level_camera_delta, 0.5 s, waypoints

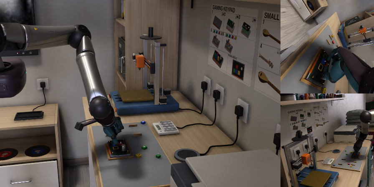R -94 611 1233, 40 91 8, -20 0 98, 12, tips 18 29 106, 17 67 109, 6 44 65, -10 42 57, -22 42 52. Base. Camera 1441, 0 31 95, 100 0 0

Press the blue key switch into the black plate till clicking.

R502518489500500500499t500500500i500499499m500500509r500498507l500498505 B500500500
